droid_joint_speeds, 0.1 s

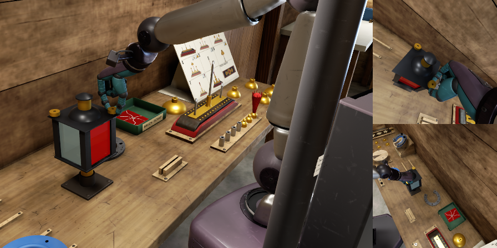R joints -16 3 1 113 -1 27 2, 485 139 233, 0 0 -100, 96 27 0, 11, tips 14 28 124, 16 62 125, 7 45 70, -10 42 61, -21 40 56. Torso joints 646. Camera -295 596 665, 65 -60 -46, -64 -76 8

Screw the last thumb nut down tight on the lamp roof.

[0.00, 0.00, 0.00, 0.00, 0.00, 0.00, 0.00, 0.84, -0.002, -0.020, -0.001, 0.005, 0.023, 0.000, 0.000, 0.000, 0.000, 0.000, 0.000, 0.000, 0.000, 0.000, 0.000, 0.000]
